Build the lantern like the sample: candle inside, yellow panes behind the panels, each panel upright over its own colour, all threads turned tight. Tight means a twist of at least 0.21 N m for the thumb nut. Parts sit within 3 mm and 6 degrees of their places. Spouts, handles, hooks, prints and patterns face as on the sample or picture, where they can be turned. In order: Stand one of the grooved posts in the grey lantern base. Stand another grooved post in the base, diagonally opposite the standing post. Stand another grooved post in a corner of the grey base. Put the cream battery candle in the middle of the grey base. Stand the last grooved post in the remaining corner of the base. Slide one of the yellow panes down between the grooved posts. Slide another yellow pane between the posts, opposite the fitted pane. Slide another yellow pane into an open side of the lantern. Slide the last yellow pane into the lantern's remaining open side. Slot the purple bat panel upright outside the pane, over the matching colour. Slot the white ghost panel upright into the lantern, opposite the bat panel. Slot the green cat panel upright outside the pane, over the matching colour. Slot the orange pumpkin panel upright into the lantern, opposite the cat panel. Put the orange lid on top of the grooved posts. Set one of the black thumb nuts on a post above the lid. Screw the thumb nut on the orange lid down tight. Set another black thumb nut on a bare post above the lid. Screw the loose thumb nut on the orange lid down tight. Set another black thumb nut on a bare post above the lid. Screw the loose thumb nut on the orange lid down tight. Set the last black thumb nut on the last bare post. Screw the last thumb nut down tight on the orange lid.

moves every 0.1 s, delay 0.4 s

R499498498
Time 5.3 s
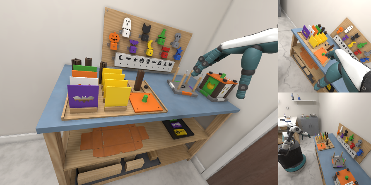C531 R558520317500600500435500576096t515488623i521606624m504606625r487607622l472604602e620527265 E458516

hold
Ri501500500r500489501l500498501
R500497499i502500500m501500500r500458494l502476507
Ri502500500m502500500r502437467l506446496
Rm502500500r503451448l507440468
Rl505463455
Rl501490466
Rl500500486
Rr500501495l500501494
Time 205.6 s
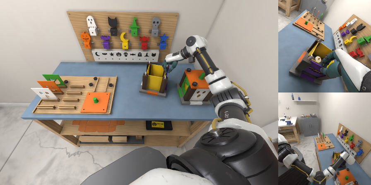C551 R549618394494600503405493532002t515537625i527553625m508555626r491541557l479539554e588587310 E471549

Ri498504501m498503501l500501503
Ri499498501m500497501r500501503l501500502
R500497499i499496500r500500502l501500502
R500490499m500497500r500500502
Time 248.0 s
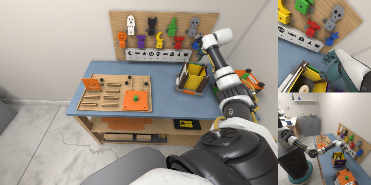C551 R603608417498600508529493596026t515526624i524568625m506567625r491540566l479539559e590582311 E471549

B495532536
R494494496 B493544548
B492546551
B494539543
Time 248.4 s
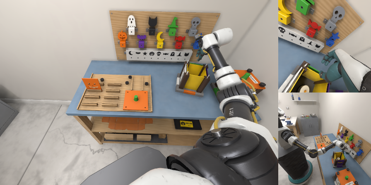C551 R602609416497600507529494596026t515526624i524568625m506567625r491540566l479539559e588582310 E471549

R505501498 B497524527
hold
hold
hold
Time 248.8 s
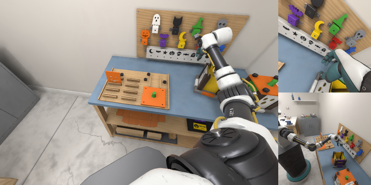C551 R603606417499600508528493596026t515526624i524568625m506567625r491540566l479539559e593582312 E471549

hold
hold
hold
hold
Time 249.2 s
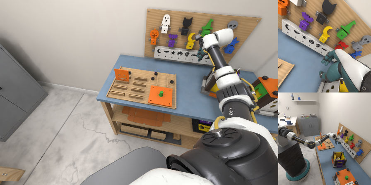C551 R604609417497600507529494596026t515526624i524568625m506567625r491540566l479539559e589582311 E471549

hold
hold
hold
R498487498
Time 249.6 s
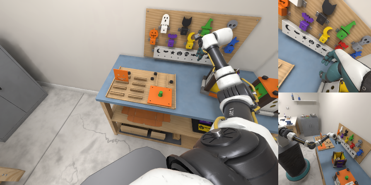C551 R603608417498600508529493596026t515526624i524568625m506567625r491540566l479539559e591582311 E471549

R494477497
R479478496
R463488494500499500500
R450496493
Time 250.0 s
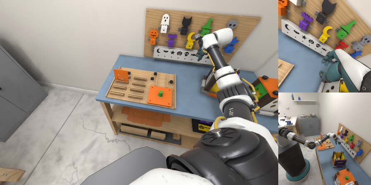C551 R603607417498600507529493596026t515526624i524568625m506567625r491540566l479539559e590581311 E471549

R446501493500499500500
R444504493500498500500
R444504494
R444503494
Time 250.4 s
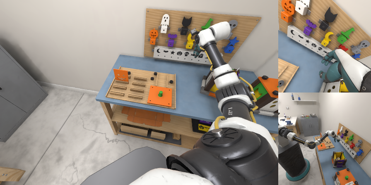C551 R590601415498600508528493596026t515526624i524568625m506567625r491540566l479539559e588584312 E471549

R445503493500499500500
R445503493500498500500
R444504493499498500500
R444503494
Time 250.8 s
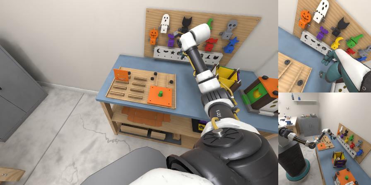C551 R567604413498600508526493596026t515526624i524568625m506567625r491540566l479539559e575594315 E471549

R446504493500499500500
R445504493500498500500
R446503493500498499500
R445504493
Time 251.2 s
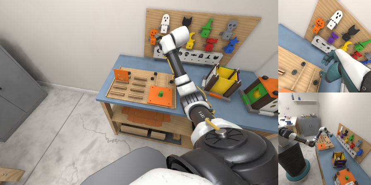C551 R545606411498600507524493597026t515526624i524568625m506567625r491540566l479539559e555602318 E471549

R444504493500499499500
R445503494500499500500
R445503494499498500500
R445504493
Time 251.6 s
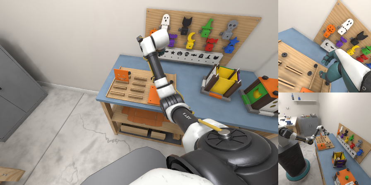C551 R522608408499600507522493597026t515526624i524568625m506567625r491540566l479539559e533606316 E471549

R445504493500499499500
R446503493500499499500
R447503493
R454505494500499500500
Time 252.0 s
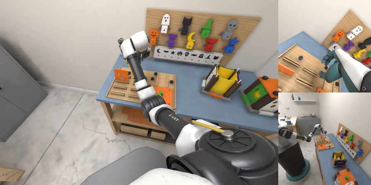C551 R499610406499600506520494598026t515526624i524568625m506567625r491540566l479539559e514604313 E471549

R464506496500499500500
R479509497500499500500
R491510498
R498511498
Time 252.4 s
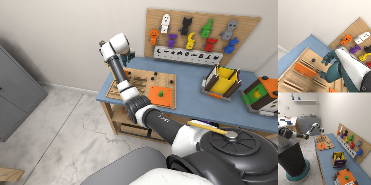C551 R478613404500600506519494598026t515526624i524568625m506567625r491540566l479539559e500599310 E471549

R499507499
R500504499
R500501498
R500500498
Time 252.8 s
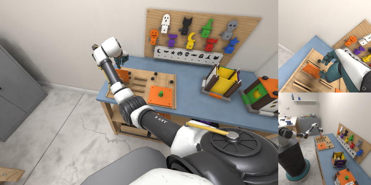C551 R472617404500600506518494598026t515526624i524568625m506567625r491540566l479539559e497599308 E471549

hold
hold
hold
R500505499t500503500i500496500m500496500
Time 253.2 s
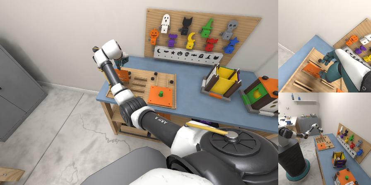C551 R472619404500600506518494598026t515526624i524568625m506567625r491540566l479539559e497599307 E471549

R500512499
R500516498i500496500m500495500
R500513498t500503500i500496500m500495500
R500507499i500496500m500495500
Rt499503500i500496500m500495500
Rt499503500i500496500m500495500
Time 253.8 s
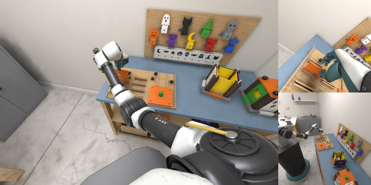C551 R472623404500600505518495598020t515529624i524564625m506564625r491540566l479539559e498601307 E471549

R499498498i500496500m500495500
Rt500503500i500495500m500495500
Rt500503501i500495500m500495500
Rt500503501i500495500
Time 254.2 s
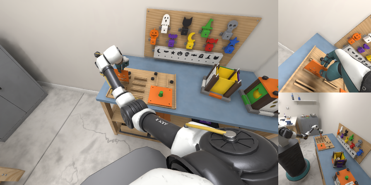C551 R472626404500600506518495598012t515532624i524559625m506558625r491540566l479539559e498602306 E471549

Rt500504500i500496500
Rt501513495i498495497m499494496r500501498
Rt503526488i496489494m499488492r500500497l501500497
Rt505535481i495484491m498483489
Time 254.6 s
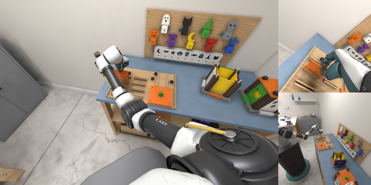C551 R472626404500600506518494598003t515535625i524554625m506552626r491540566l479539559e498602306 E471549

Rt505533482r500500497
Rt504533483m496482490r500500497l500500498
Ri493485493l500500498
Rt504534482i493486493m497483490r499500498l501499498
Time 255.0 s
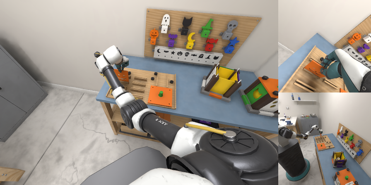C551 R472626404500600506518495598000t515538624i523551624m508551625r491540564l479539558e498602306 E471549

hold
hold
hold
hold
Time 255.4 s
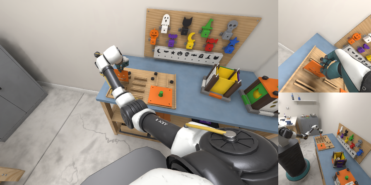C551 R472626404500600506518494598000t516537624i527550624m507550625r491540561l479539555e498602306 E471549

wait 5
R500490499
R500482499
R500474499
R499473498
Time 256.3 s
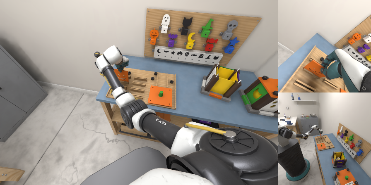C551 R472626404500600506518494598000t515538623i521551624m507550625r490540560l479538554e498602306 E471549

R499475498
R499481498
R500489499
hold
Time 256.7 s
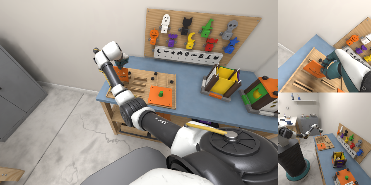C551 R472618404500600506518494598000t515538623i521551625m507550625r490540560l479538554e497599308 E471549

hold
hold
B500500499
B500500492
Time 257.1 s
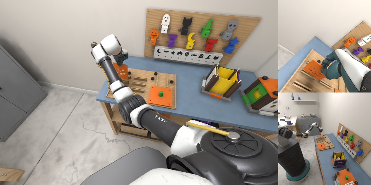C551 R472613404500600506518494598000t515538623i521551625m507550625r490540560l479538554e496597309 E471549

B500501478
B500502461
B500502447
B500502438
B500502431
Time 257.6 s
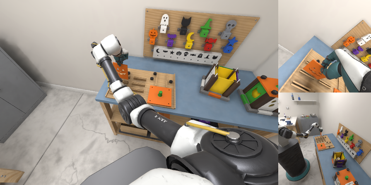C551 R472613404500600506518494598000t515538623i521551625m507550625r490540560l479538554e496597309 E471549

B500502429
B500502430
B500501436
B500501446
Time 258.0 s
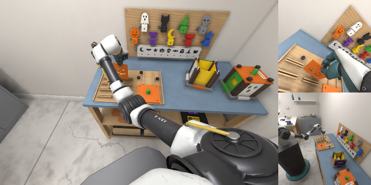C551 R472613404500600506518494598000t515538623i521551625m507550625r490540560l479538554e496597309 E471549

B500501459
B500501474
B500500489
hold
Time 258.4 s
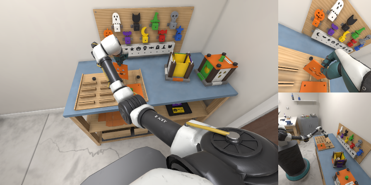C551 R472613404500600506518495598000t515538623i521551625m507550625r490540560l479538554e496597309 E471549

hold
hold
R500496498
R500487498
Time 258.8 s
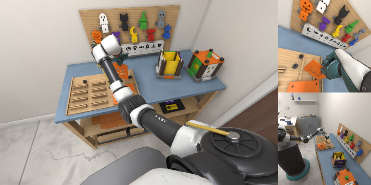C551 R472613404500600506518495598000t515538623i521551625m507550625r490540560l479538554e496597309 E471549

R503477499
R517472503500499500500
R534474506500498500500
R546478508500497500500
R551481509500497500500
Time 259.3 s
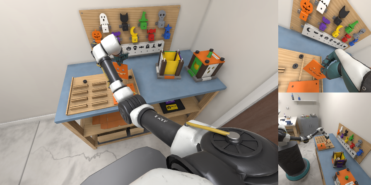C551 R472610403500600506518494598000t515538623i521551625m507550625r490540560l479538554e496596310 E471549

R552482509500497500500
R551482509500497500500
R551482509500497500500
R552482509500497500500
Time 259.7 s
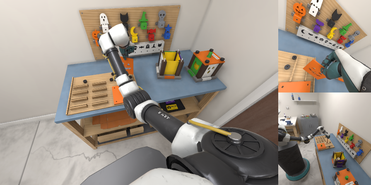C551 R487601407500600506515494599000t515538623i521551625m507550625r490540560l479538554e506596316 E471549

R553482509500497500500
R552483509500497500500
R552482509500497500500
R552482509501497500500
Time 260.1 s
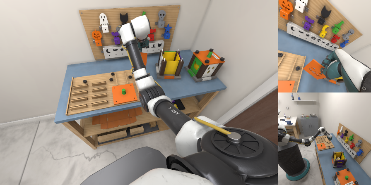C551 R509594411499600505511495599000t515538623i521551625m507550625r490540560l479538554e523595323 E471549

R552482509501497500500
R552482509500497500500
R552482509500496500500
R550484509501497500500
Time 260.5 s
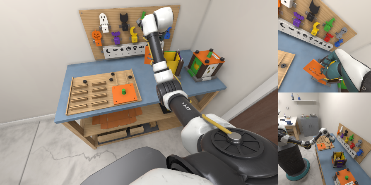C551 R530588416499600505506495600000t515538623i521551625m507550625r490540560l479538554e541590328 E471549

R543493507501498500500
R531503505501498500500
R517511502
R506513499
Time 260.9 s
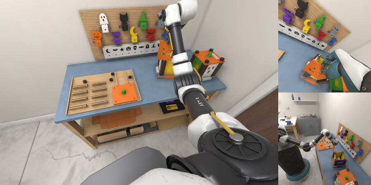C551 R552582420499600505501495600000t515538623i521551625m507550625r490540560l479538554e556581330 E471549

R501511498500500499500
R500507498
R499503499
R499501498
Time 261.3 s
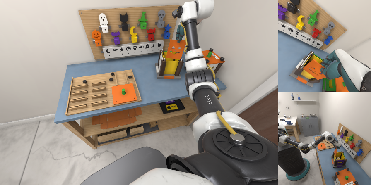C551 R563584422498600506499494600000t515538623i521551625m507550625r490540560l479538554e562581328 E471549

R499500498
hold
hold
hold
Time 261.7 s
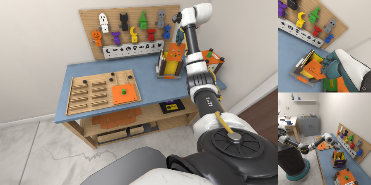C551 R564587422499600506499494600000t515538623i521551625m507550625r490540560l479538554e563582327 E471549

hold
R499498498500498500500
R499498499501497500500
R500498499501496500500
R500498499501496500500
R500498499501497500500
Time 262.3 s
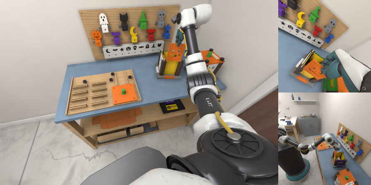C551 R564588422499600506499494600000t515538623i521551625m507550625r490540560l479538554e563582327 E471549

R499498498501498500500
hold
R500497498500499499500
hold
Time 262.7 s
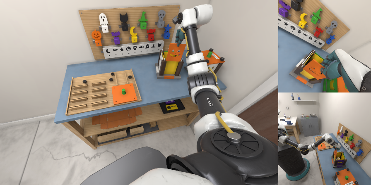C551 R564588423499600507493493600000t515538623i521551625m507550625r490540560l479538554e564582327 E471549

R499498499500499500500
hold
hold
hold
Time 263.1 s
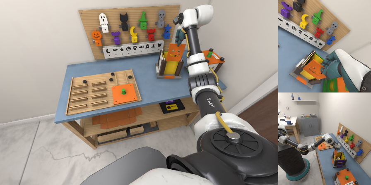C551 R564588423499600507491493599000t515538623i521551625m507550625r490540560l479538554e564582327 E471549

hold
R499499498
R499500498
hold
R500499498
R500500498
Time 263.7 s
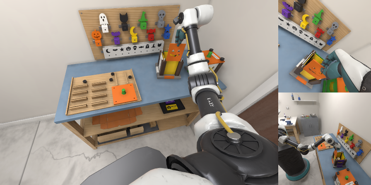C551 R563588423499600507491493599000t515538623i521551625m507550625r490540560l479538554e564582327 E471549

hold
R499500498
R499501498
R499501498
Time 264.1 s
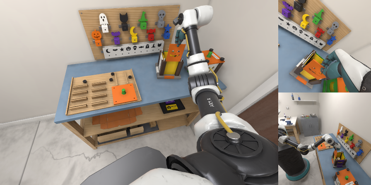C551 R563589423499600507491493599000t515538623i521551625m507550625r490540560l479538554e565583326 E471549

R500501498
R500501498
R499501499
R499499499501500500500
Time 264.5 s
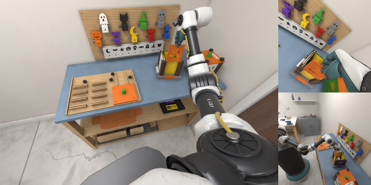C551 R563590423499600507491493599000t515538623i521551625m507550625r490540560l479538554e565583326 E471549

hold
hold
hold
R500507498
